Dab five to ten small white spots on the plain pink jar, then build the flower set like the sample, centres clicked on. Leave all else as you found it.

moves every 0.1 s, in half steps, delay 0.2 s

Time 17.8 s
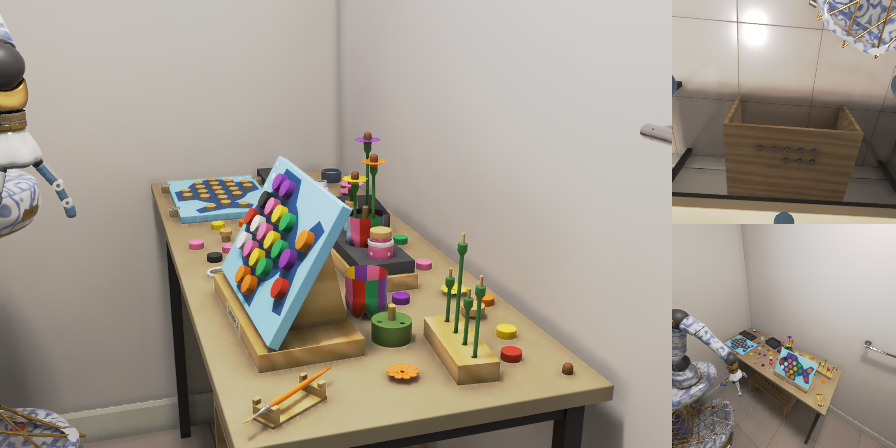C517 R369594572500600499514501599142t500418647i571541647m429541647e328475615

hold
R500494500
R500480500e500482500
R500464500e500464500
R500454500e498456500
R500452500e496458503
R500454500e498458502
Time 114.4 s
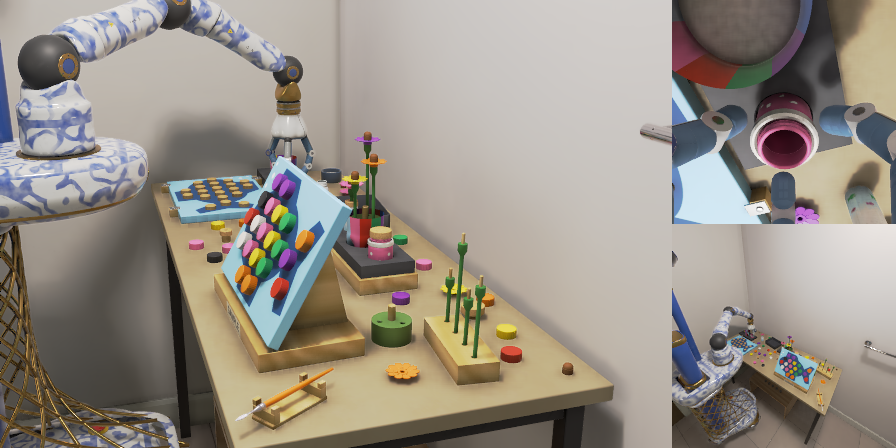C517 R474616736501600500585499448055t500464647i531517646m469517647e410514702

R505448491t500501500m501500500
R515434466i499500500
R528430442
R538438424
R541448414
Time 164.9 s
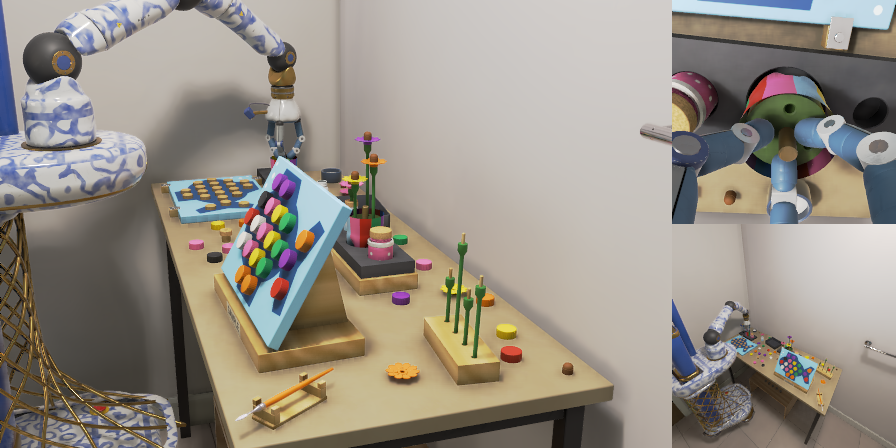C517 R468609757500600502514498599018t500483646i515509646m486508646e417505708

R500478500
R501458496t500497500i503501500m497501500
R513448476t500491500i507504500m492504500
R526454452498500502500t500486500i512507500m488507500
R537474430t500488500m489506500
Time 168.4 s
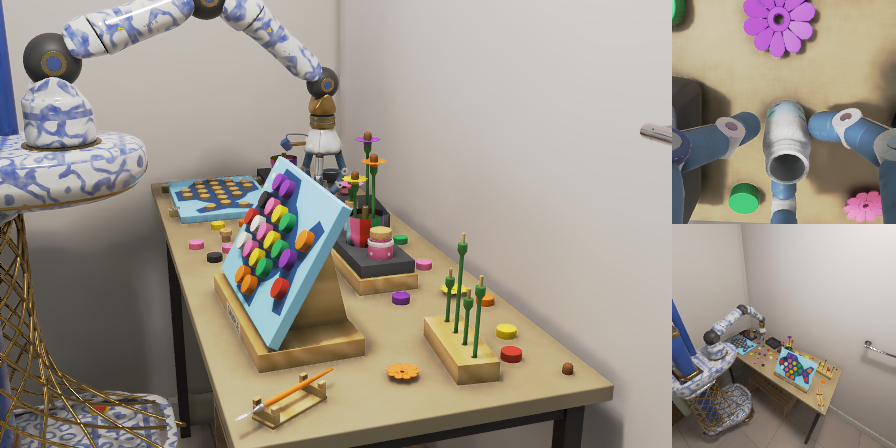C517 R495620707500600500515500599034t500475646i522513646m479512647e433508684

Rt500505500i496497500m505497500
Rt500502499i498498499m504498498
Rt500506497i491495496m510495495
Rt500511494i485492492m515491491
Rt500513494i483491491m517491491
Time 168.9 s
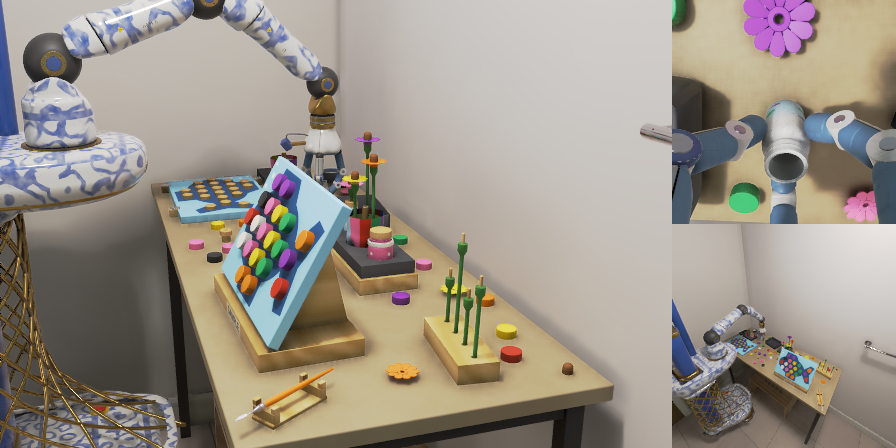C517 R495620707500600500515500599028t500479647i520511647m482510647e433508684

Ri484491492m516491491
hold
hold
R500474500
R500446502
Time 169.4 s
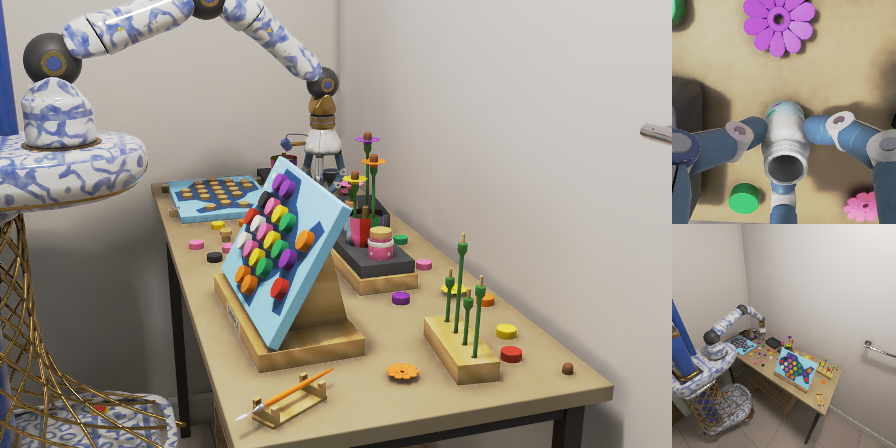C517 R495620707500600500515500599026t500480646i519511646m483510646e433508684

R495420507
R492406517500502502500
R485406534500504502500
R475420552500506500500
R466446573498510500500
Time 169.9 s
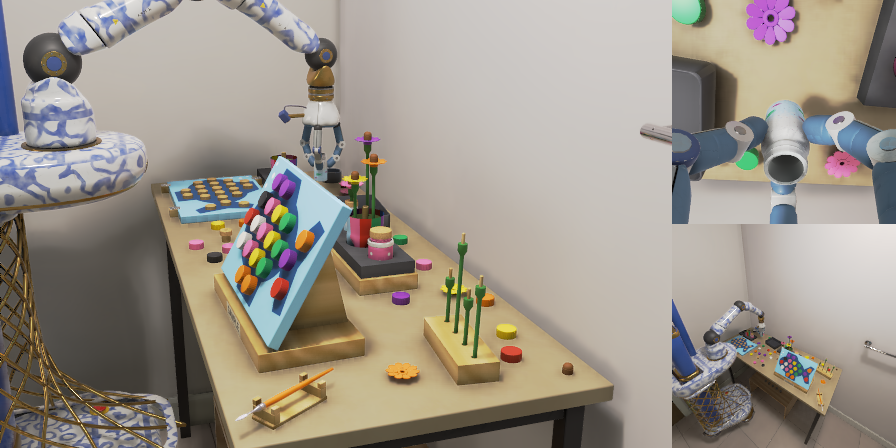C517 R493599711500600500517500599026t500480646i519511646m483510646e427496684

R460470588498512502500
R458490593500510502500
R457496595502510500500
R455500595500512500500
R457500597500512500500
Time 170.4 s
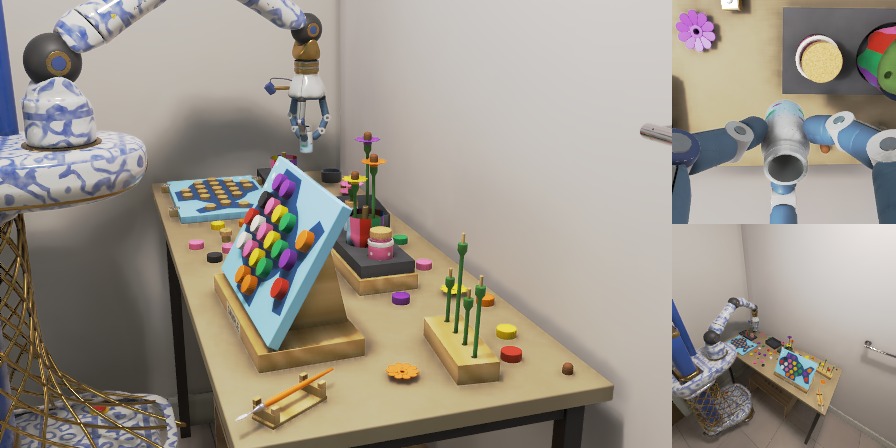C517 R484591732500600500525500597026t500480646i519511646m483510646e421493693

R457500597502512500500
R457500595502512502500
R457504595500510500500
R458512593500510500500
R461534582502510500500
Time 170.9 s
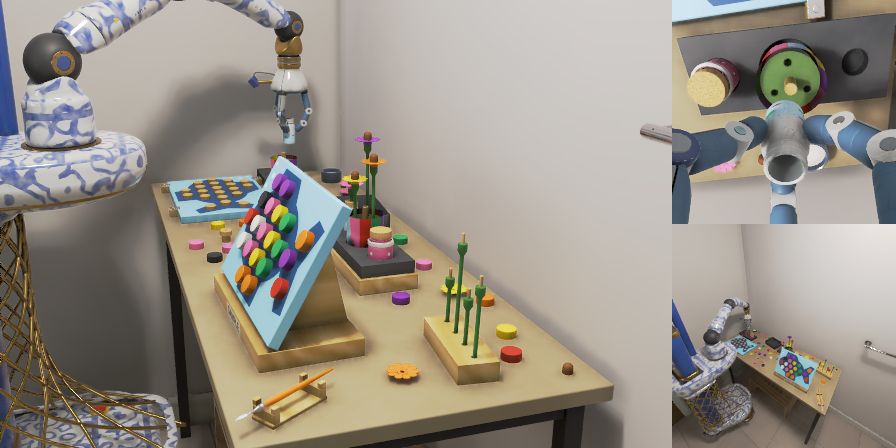C517 R470591761500600500537500593026t500480646i519511646m483509646e414502709

R469554567502508500500
R481558541502506500500
R492548517
R499526504
R500508500
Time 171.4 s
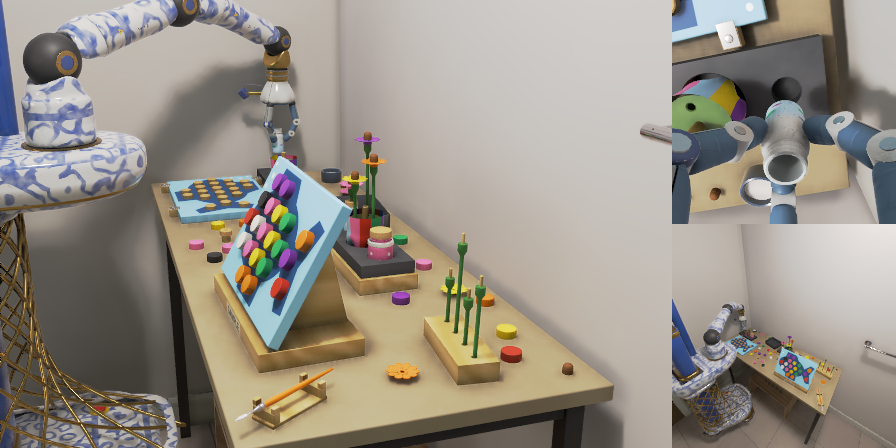C517 R463602776499600501543500590026t500480646i519511646m483509646e412514718

hold
hold
hold
R500518500
R500536500498500500500
